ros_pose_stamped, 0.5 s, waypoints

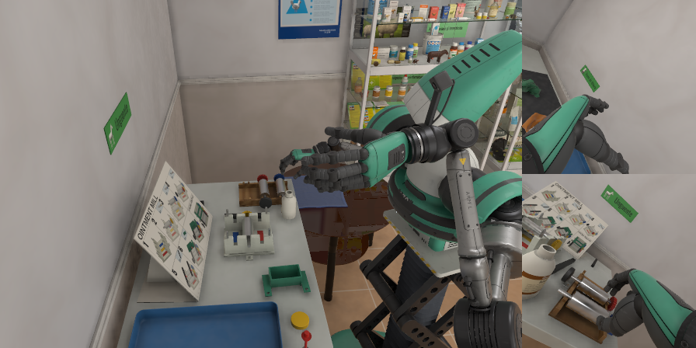R 224 -592 102, 49 -9 -87, 85 -17 49, 46, tips 15 16 125, 24 77 126, 7 77 126, -10 41 65, -21 39 59. L 459 194 672, 74 -66 -11, -66 -75 4, 96, tips 15 12 123, 21 -106 124, 4 -106 125, -13 -107 122, -28 -104 102. Base. Camera 708 724 986, -22 -82 -53, -96 27 -2
right_pose: {position: {x: 0.2235, y: -0.5920, z: 0.1015}, orientation: {x: 0.748, y: 0.613, z: 0.165, w: 0.194}}
right_gripper: {position: 0.0460}
right_thumb: {thumb_x: 0.0150, thumb_y: 0.0163, thumb_z: 0.1246}
right_index: {index_x: 0.0237, index_y: 0.0773, index_z: 0.1258}
right_middle: {middle_x: 0.0066, middle_y: 0.0773, middle_z: 0.1257}
right_ring: {ring_x: -0.0100, ring_y: 0.0407, ring_z: 0.0654}
right_little: {little_x: -0.0211, little_y: 0.0394, little_z: 0.0593}
left_pose: {position: {x: 0.4588, y: 0.1944, z: 0.6722}, orientation: {x: 0.701, y: -0.252, z: 0.619, w: 0.249}}
left_gripper: {position: 0.0960}
left_thumb: {thumb_x: 0.0150, thumb_y: 0.0120, thumb_z: 0.1231}
left_index: {index_x: 0.0211, index_y: -0.1056, index_z: 0.1242}
left_middle: {middle_x: 0.0040, middle_y: -0.1062, middle_z: 0.1253}
left_ring: {ring_x: -0.0126, ring_y: -0.1069, ring_z: 0.1215}
left_little: {little_x: -0.0281, little_y: -0.1044, little_z: 0.1022}
base: {forward: 0.0000, left: 0.0000, turn_left: 0.000}

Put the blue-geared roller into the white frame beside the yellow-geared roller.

right_pose: {position: {x: 0.2444, y: -0.5967, z: 0.0619}, orientation: {x: 0.744, y: 0.610, z: 0.174, w: 0.207}}
right_gripper: {position: 0.0539}
right_thumb: {thumb_x: 0.0150, thumb_y: 0.0123, thumb_z: 0.1246}
right_index: {index_x: 0.0237, index_y: 0.0813, index_z: 0.1258}
right_middle: {middle_x: 0.0066, middle_y: 0.0813, middle_z: 0.1257}
right_ring: {ring_x: -0.0100, ring_y: 0.0408, ring_z: 0.0652}
right_little: {little_x: -0.0214, little_y: 0.0394, little_z: 0.0586}
left_pose: {position: {x: 0.4586, y: 0.1942, z: 0.6727}, orientation: {x: 0.701, y: -0.250, z: 0.619, w: 0.250}}
base: {forward: 0.0001, left: 0.0000, turn_left: 0.000}
